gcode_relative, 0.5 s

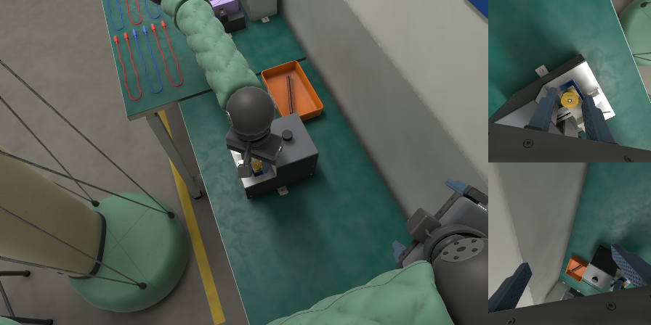R 898 -269 329, 22 56 -80, -61 -56 -56, 110. L 649 -49 130, -1 0 -100, -88 47 0, 35. Base. Camera 666 -416 836, -6 47 -88, 99 -6 -10

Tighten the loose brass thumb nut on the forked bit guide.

T2 G91 G1 X0.8 Y0.0 Z-0.5 A0.0 B-0.2 C13.6 S35.4
